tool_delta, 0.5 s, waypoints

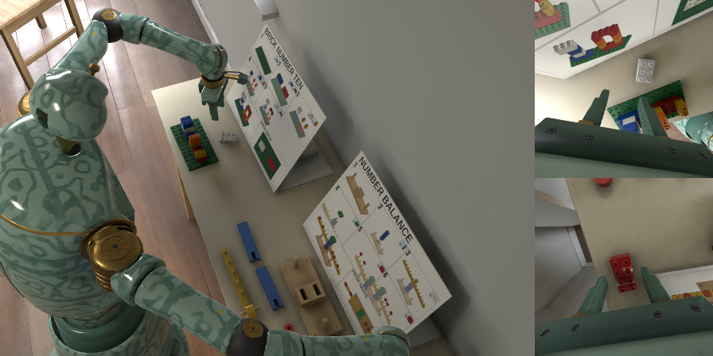R 223 1340 408, 0 100 0, -40 0 92, 55. L -176 1282 1212, 0 100 1, -25 1 -97, 48. Base. Camera 1374, -2 80 60, 100 2 0

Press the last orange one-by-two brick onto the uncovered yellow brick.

R499501515499499500500 L500500500 B500500500
